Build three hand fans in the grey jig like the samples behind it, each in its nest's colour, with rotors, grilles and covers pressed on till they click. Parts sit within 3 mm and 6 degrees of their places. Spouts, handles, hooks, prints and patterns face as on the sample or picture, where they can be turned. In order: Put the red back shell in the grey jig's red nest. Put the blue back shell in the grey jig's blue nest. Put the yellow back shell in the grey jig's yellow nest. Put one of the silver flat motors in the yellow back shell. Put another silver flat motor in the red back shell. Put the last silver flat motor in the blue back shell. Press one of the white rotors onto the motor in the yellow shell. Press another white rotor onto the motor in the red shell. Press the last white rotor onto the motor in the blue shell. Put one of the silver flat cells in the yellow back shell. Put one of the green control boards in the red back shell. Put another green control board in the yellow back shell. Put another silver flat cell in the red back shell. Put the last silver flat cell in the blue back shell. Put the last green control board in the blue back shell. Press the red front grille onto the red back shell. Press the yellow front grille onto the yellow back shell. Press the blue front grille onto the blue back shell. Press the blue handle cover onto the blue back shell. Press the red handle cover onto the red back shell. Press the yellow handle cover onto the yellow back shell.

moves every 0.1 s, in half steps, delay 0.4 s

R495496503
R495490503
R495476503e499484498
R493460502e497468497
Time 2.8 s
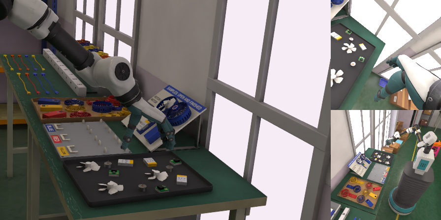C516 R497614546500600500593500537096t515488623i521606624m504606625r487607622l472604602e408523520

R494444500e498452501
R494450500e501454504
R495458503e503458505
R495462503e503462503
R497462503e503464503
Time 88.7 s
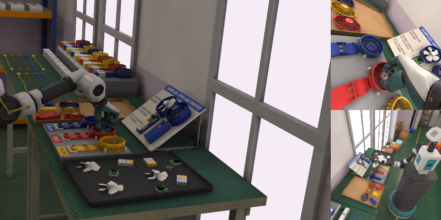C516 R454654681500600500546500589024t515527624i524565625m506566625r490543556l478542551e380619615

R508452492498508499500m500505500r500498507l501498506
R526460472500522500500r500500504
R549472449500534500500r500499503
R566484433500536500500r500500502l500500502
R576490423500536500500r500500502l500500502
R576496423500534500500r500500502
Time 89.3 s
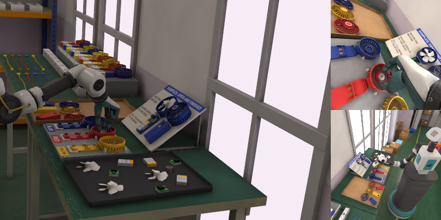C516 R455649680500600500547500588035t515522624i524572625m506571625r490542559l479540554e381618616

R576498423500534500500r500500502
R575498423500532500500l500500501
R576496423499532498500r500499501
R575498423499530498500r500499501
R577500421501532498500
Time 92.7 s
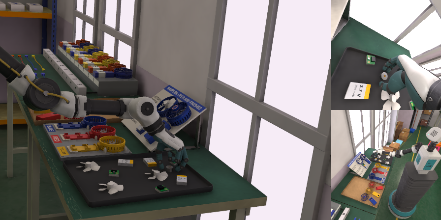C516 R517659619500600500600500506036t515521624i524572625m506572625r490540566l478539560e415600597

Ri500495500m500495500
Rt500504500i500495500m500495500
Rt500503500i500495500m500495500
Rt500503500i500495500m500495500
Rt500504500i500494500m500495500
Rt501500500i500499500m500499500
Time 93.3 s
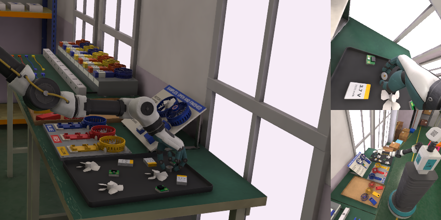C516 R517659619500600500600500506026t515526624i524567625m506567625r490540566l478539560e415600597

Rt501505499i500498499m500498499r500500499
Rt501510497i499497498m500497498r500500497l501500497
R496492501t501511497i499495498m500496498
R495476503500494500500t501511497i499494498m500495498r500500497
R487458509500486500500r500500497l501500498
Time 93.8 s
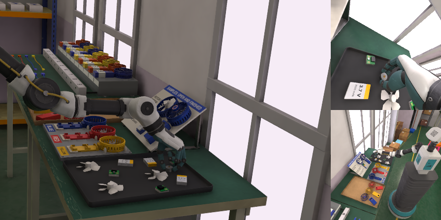C516 R517659619500600500600500506021t515527625i524562626m506563626r490540566l478539560e415600597

R466450534501468498500l501500498
R441454565500452500500r500500497l500500498
R425464586500446500500i499494499r500500497l500500498
R420474597502446501500
R414486603502448501500t500510498r500501497l500501498
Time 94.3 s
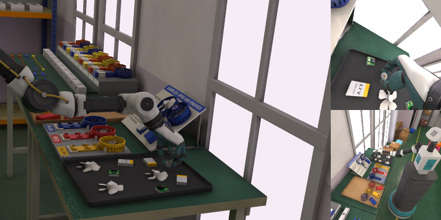C516 R516654621500600500599500513018t515529624i524562625m506562625r490540562l479539556e415601595

R414488603500452500500
R415488601499452502500
R415488601501454502500r499501499l500501498
R417488600502454501500
R415490601502454501500
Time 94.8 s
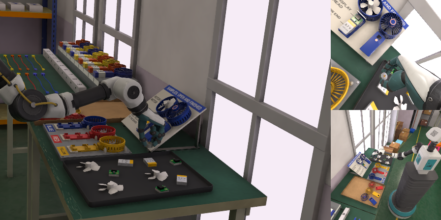C516 R497647644501600500583499556018t515529624i524562626m506562625r490540558l479540553e407609594

R415488599500454500500r500502499
R415488599500454500500
R417488600500454500500
R418492598499454502500
R415492599500452500500
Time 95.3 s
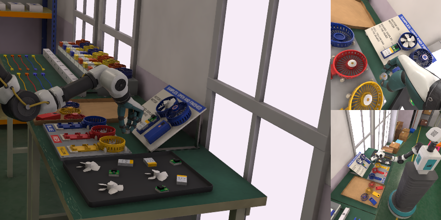C516 R475645670500600500553500585018t514529624i524562626m506562625r490541557l478541551e398613607

R416496598500448500500
R422506591500446500500
R434518577502448501500
R455530550502460501500
R480532521500476500500
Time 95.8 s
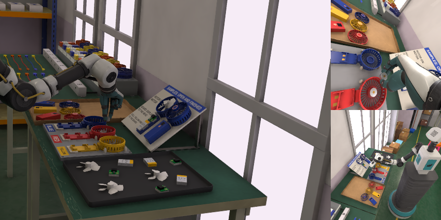C516 R454644696501600500513500599018t514529624i524562626m506562625r490543556l478541551e390610625

R495520505500490500500
hold
hold
hold
hold
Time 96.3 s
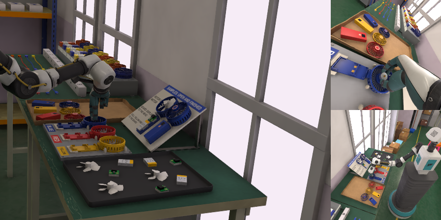C516 R442650710500600500478500598018t514529624i524562626m506562625r490543556l478541551e389602637

Rt502510497l500501500
hold
hold
hold
hold
R498498499
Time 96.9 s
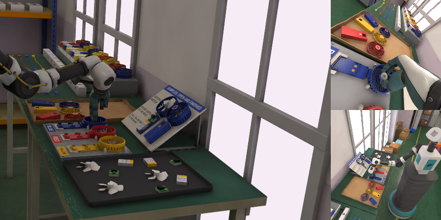C516 R442651709500600500478500597018t515529624i524562626m506562625r490543556l478542551e389602637

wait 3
R500498500
R501502498
R501508498
R498514499
R498516501
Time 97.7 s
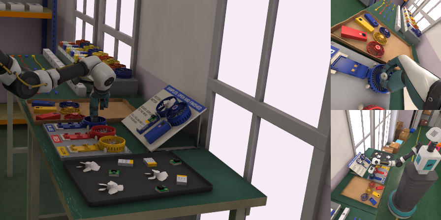C516 R442651709500600500478500598018t515529624i524562626m506562625r490543556l478542551e389602637

R498512501
R498506499
hold
hold
R498498499t500505499i499497499m500498499
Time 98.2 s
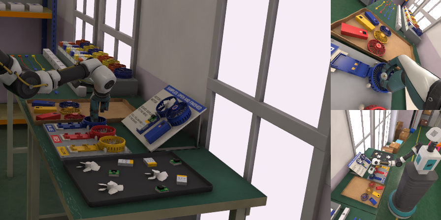C516 R443654709500600500478500597018t515529624i524562626m506562625r490543556l478542551e390602637

R499496498t500501500i500499500m500500501
R499494498t500498500i500502500m500502500
Rt500496500i500504500m500504500
hold
Rt500499500
Rt500501500i500503500m500502500r500499502l500499501
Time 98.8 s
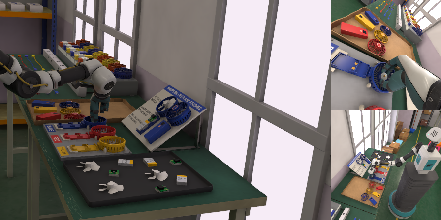C516 R443655709500600500478500598019t515528624i524562626m506563625r490543556l478542551e390602637

R496484501500498500500i500502500m500501500
R496462499i500501500r500498506l501497503
R500452477500492500500r500499504l501498505
R503460436500484500500
R506476402500478500500r500500502
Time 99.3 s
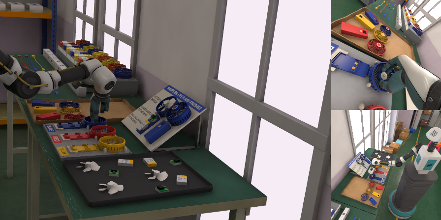C516 R443654709500600500478500598026t515526624i524567626m506567625r490543556l478542551e390602636

R508486386500478500500r500500502l500500502
R508494386499480502500i500499500
R508498384499480502500r500500502l500500502
R508500386500482500500r500500502
R506500386498482499500l501500502
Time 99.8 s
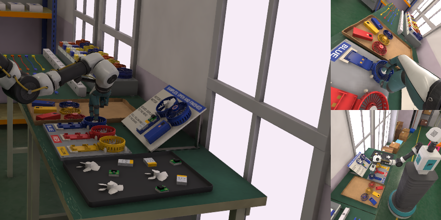C516 R444646698501600500468500595026t515526624i524568626m506567625r490541562l478539556e391606630

R506500386498482501500r500500502
R508498386499482502500r500499501
R508498386499484502500r500499501
R508500386500482500500
R507500390500482500500
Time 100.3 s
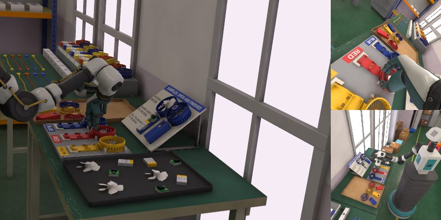C516 R447646668501600500453500588026t515526624i524567626m506567625r490541565l478539559e396614606

R508500386500482500500
R507502388499482502500
R507506390499480502500
R506510406500480500500
R504516431500482500500
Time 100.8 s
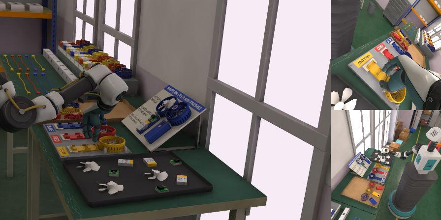C516 R449647639501600500439500579026t515526624i524567626m506567625r490540566l479539559e403611577

R502514461500488500500
hold
R499500498498498499500
R498498501
hold
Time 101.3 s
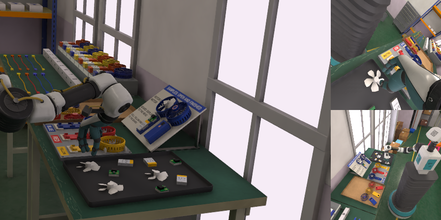C516 R452649613500600501427500568026t515526624i524567626m506567625r490540566l479539559e406601555

hold
hold
hold
hold
hold
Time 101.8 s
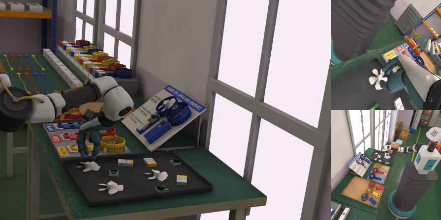C516 R452651611500600500425500566026t515526624i524567626m506567625r490540566l479539559e406600555

R499498504
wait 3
R497512503
R497526505500502500500
R495532505
R497528503
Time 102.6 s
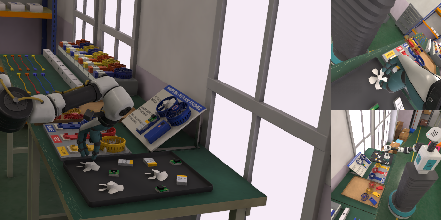C516 R452651611500600500425500566026t515526624i524567626m506567625r490540566l479539559e406601556

R498518501
hold
Ri500501500
hold
hold
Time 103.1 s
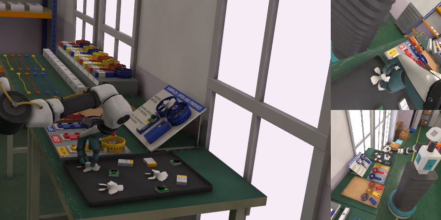C516 R451657612500600500425500567026t515526624i524566626m506567625r490540566l479539559e404604559

Rt500504500i500495500m500495500
Ri500495500
Rt500504500i500495500m500495500
Rt500499500i500494500m500495500
Ri500493500m500495500
Ri500492499m500495500
Ri499491499m500495500
